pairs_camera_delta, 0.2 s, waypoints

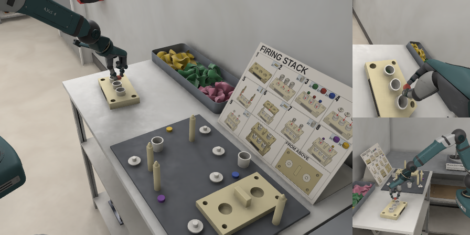R -216 -160 1237, 1 81 59, 62 -46 63, 7, tips 15 30 125, 15 60 126, 6 44 64. Base. Camera 688, 0 -81 -59

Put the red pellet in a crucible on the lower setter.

position x=-14 y=+6 z=+28 rotation rx=+0.4 ry=-1.3 rz=-0.9 grip=-7 thumb thumb_x=+1 thumb_y=+8 thumb_z=-2 index index_x=+1 index_y=-8 index_z=-3 middle middle_x=+0 middle_y=+0 middle_z=+0 | base forward=+0 left=+0 turn_left=+0.0
